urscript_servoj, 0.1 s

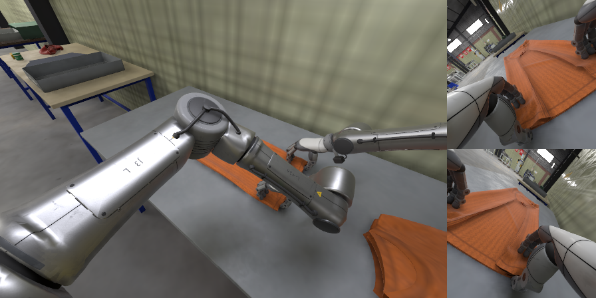R joints 83 73 -108 106 102 -14 -13, 648 -306 819, 5 6 -100, 64 77 8, 49, tips 13 17 134, 24 83 135, 6 83 135, -12 83 132. L joints 97 -5 -98 91 79 -104 166, 487 -175 819, 6 7 -100, -64 -76 -9, 52, tips 13 -14 134, 25 -83 135, 6 -83 135, -11 -83 131. Torso joints 659. Base. Head 0 42. Camera 137 -3 1364, 74 0 -67, 0 -100 0
servoj([1.4440, 1.2793, -1.8898, 1.8450, 1.7792, -0.2373, -0.2320]) # right
rq_move(134) # right
set_thumb([0.013, 0.017, 0.134]) # right
set_index([0.024, 0.083, 0.135]) # right
set_middle([0.006, 0.083, 0.135]) # right
set_ring([-0.012, 0.083, 0.132]) # right
servoj([1.6956, -0.0953, -1.7177, 1.5899, 1.3767, -1.8129, 2.9051]) # left
rq_move(126) # left
set_thumb([0.013, -0.014, 0.134]) # left
set_index([0.025, -0.083, 0.135]) # left
set_middle([0.006, -0.083, 0.135]) # left
set_ring([-0.011, -0.083, 0.131]) # left
set_torso([0.659])
set_base([0.000, 0.000, 0.0000])
set_head([0.0001, 0.7346])

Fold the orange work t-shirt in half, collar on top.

servoj([1.4310, 1.2727, -1.8724, 1.8346, 1.7983, -0.2404, -0.2494]) # right
rq_move(154) # right
set_thumb([0.014, 0.021, 0.134]) # right
set_index([0.024, 0.078, 0.135]) # right
set_middle([0.006, 0.078, 0.135]) # right
set_ring([-0.012, 0.078, 0.132]) # right
servoj([1.6934, -0.0959, -1.7282, 1.5844, 1.3737, -1.8138, 2.9012]) # left
rq_move(171) # left
set_thumb([0.014, -0.019, 0.134]) # left
set_index([0.025, -0.078, 0.135]) # left
set_middle([0.006, -0.078, 0.135]) # left
set_ring([-0.011, -0.078, 0.131]) # left
set_base([0.000, 0.000, 0.0004])
